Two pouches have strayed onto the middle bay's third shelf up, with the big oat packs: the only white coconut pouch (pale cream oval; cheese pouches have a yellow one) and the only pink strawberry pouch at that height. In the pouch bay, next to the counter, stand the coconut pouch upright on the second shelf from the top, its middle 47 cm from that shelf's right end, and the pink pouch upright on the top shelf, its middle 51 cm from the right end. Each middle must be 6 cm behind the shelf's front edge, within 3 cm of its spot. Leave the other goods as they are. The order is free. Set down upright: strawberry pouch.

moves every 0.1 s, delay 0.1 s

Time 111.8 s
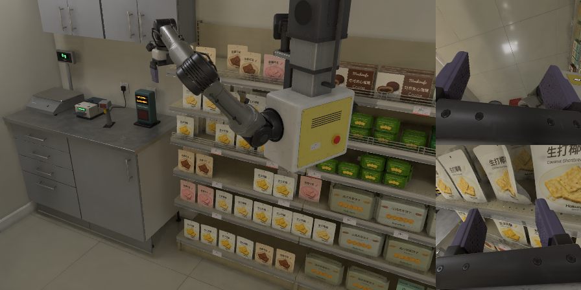C526 R523702778495503600599514505070e599729710 L450611626500600500583500556094e483585554

R499499501500500500500
hold
hold
R515515494500500499500
R529531488
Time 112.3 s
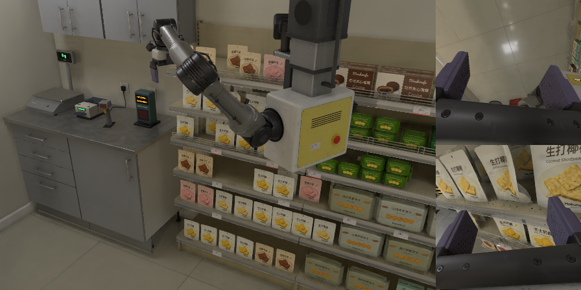C526 R523702778495502600599514505094e599729709 L450611626500600500583500556094e483585554

R536540484499500498500
R535537485
R534536486500500499500
R535537485500500498500e541510487
R535537485499500498500e540507487
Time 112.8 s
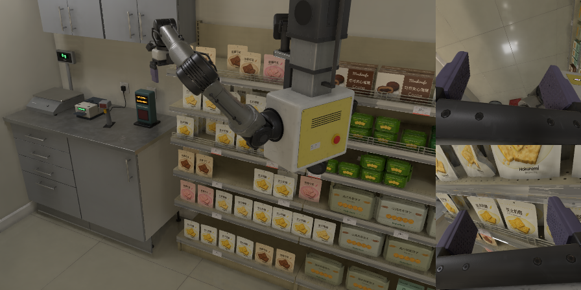C526 R541722769494503600599511505094e618738701 L450611626500600500583500556094e483585554

R534537485e539505486
R534537485499500499500
R535537485
R535537486500500498500
R534537486
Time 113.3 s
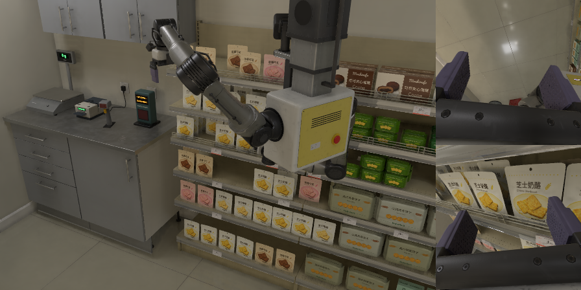C526 R559742760494505600599509505094e639740692 L450611626500600500583500556094e482585554

R534537485499501498500
R534537485
R534536485499500499500
R534537485499500499500
R535537485499500498500
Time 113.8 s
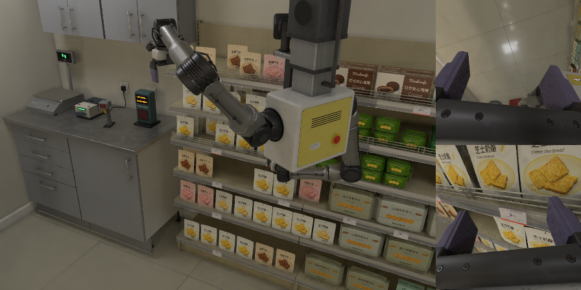C526 R577762751495506600600506505094e655739684 L450611626500600500583500556094e482585554

R534537485
R535537486499500499500
R534537486499500498500
R534536485e513495495
R534536485499500499500
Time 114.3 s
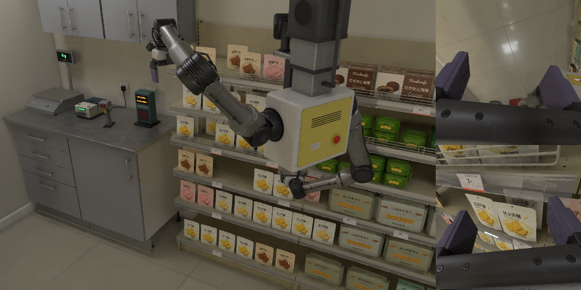C526 R596782742494508600600503505094e665736678 L450611626500600500583500556094e482585554

R535537486499501499500
R535537485499500498500
R534537484499500498500
R534536486
R532534491499500499500
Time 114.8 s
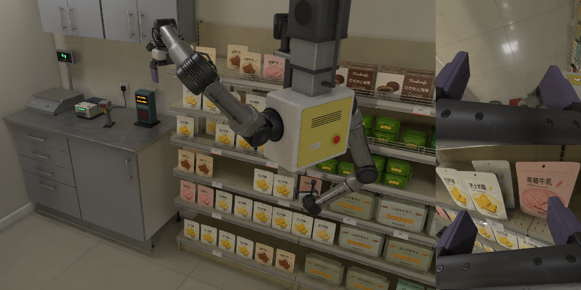C526 R614802733495509599600501505094e668735674 L450611626500600500583500556094e482585554

R530531498499500498500
R528526509
R525521520
R521517530
R518514532
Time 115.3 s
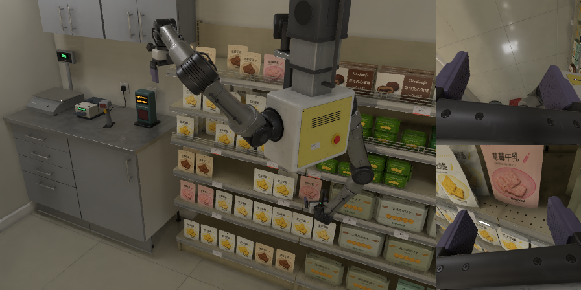C526 R629816736494510599600500506094e664737676 L450611626500600500583500556094e482585554

R511508521
R504503507
R501501499
hold
R500500503
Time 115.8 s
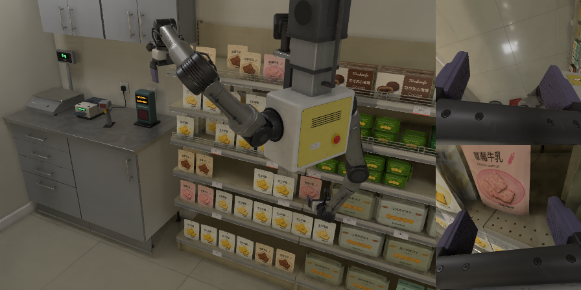C526 R634819743495510599600500505094e660738681 L450611626500600500583500556094e482585554

R498500517499501500500
R495500532
R495499540500501501500
R496500538
R497501530
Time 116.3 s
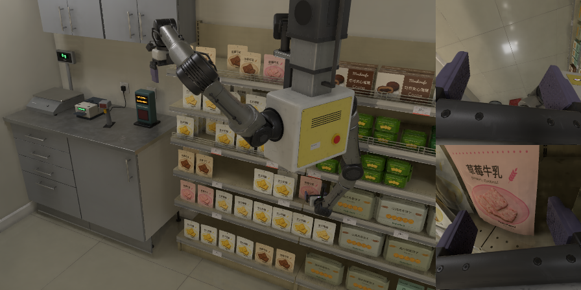C526 R633819757496510599600500504094e656738687 L450611626500600500583500556094e482585554

R498500523
R499500512
hold
hold
R500500500500500500460
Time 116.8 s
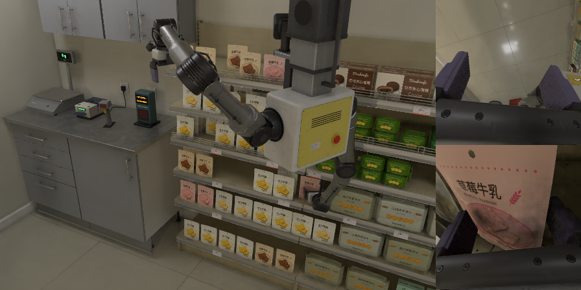C526 R632819765496511599600501504094e650738692 L450611626500600500583500556094e482585554

R500500501500500500460
R500500500500500500460
hold
hold
R501500501500500500460
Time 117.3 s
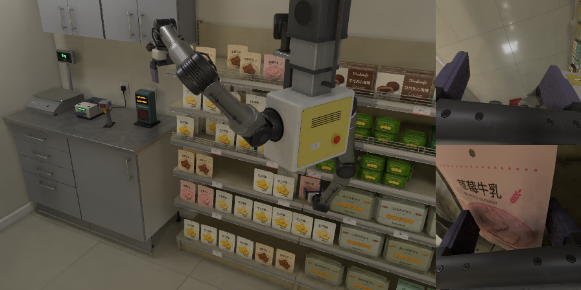C526 R632819765496511599600501504083e650738692 L450611626500600500583500556094e482585554

R500500501500500500460
R500500500500500500460
R500500500500500500490
R500500500500500500490
R500499500500500500490
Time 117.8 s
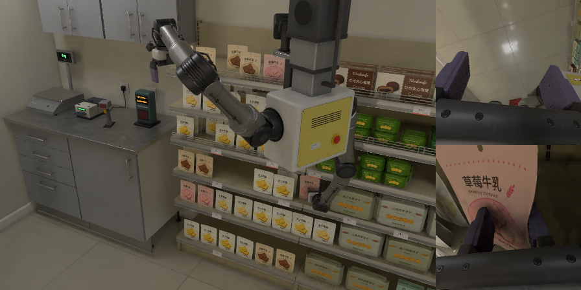C526 R632819765496511599600501504039e650738692 L450611626500600500583500556094e482585554

R500500500500500500490
R501500500500500499490
R500500500500500499490
R500500500500500500490
R500500500500500500490
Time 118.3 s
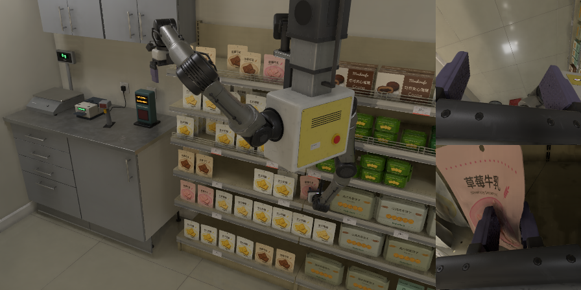C526 R632819765496511599600500504028e650738693 L450611626500600500583500556094e482585554

R500500500500500500490
hold
R500500500500500500490
R500500500500500500490
R500500500500500500491
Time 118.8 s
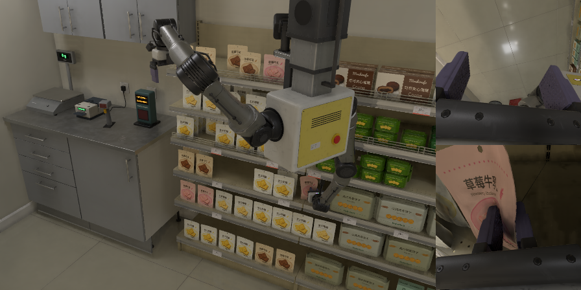C526 R632819765496510599600500504018e650738693 L450611626500600500583500556094e482585554

R500500500500500500493
R500500500500500500495
R500500500500500500495
R500500500500500500494
hold
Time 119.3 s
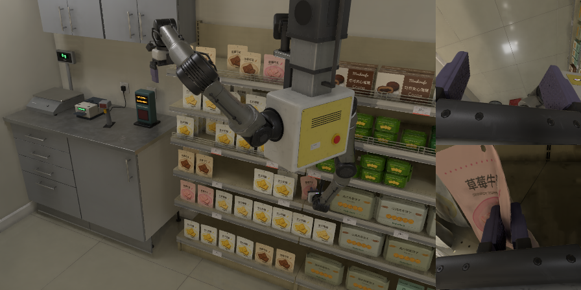C526 R632819765496510599600500504010e650738693 L450611626500600500583500556094e482585554

hold
hold
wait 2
R500500500500500500490
hold
hold
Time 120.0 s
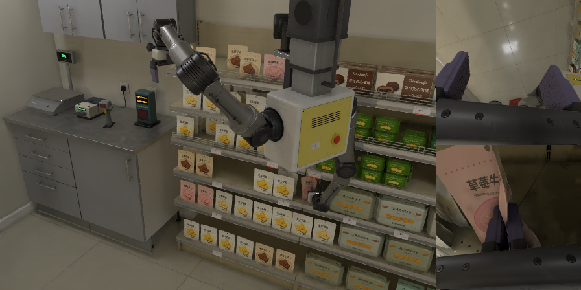C526 R632819765496510599600501504005e650738693 L450611626500600500583500556094e482585554

hold
hold
hold
hold
hold
